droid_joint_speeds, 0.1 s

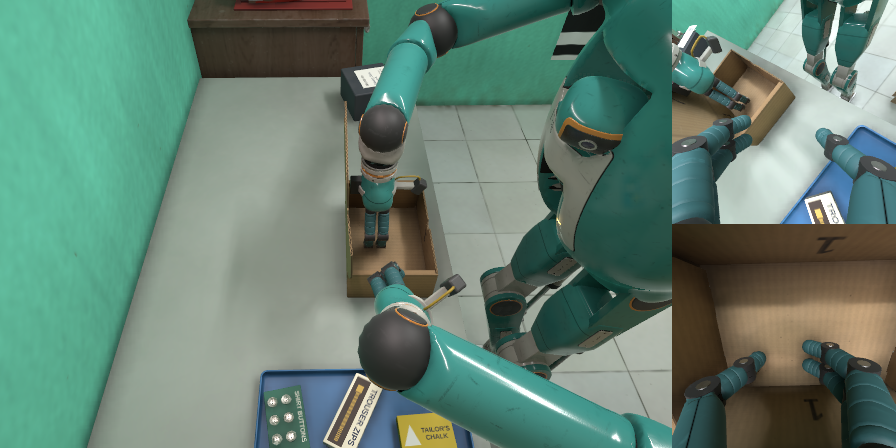R joints 71 22 -67 84 66 -90 -18, 434 10 820, 1 0 -100, -1 100 0, 39, tips 0 -29 146, 12 28 147, -12 28 147. L joints 39 60 -26 93 110 -91 -29, 401 235 920, -22 -64 -73, -57 70 -44, 70, tips 0 44 145, 12 -44 147, -12 -43 147. Torso joints 487. Base. Camera 514 585 1500, -1 -65 -76, -100 2 0

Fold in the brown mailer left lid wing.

[0.00, 0.00, 0.00, 0.00, 0.00, 0.00, 0.00, 0.67, 0.000, -0.005, -0.016, 0.000, 0.000, 0.000, 0.000, 0.000, 0.000, -0.07, -0.08, 0.11, -0.58, 0.47, -0.09, 0.24, 0.44, 0.000, 0.000, 0.000, 0.000, 0.000, 0.000, 0.000, 0.000, 0.000, 0.000, 0.000, 0.000, 0.00]
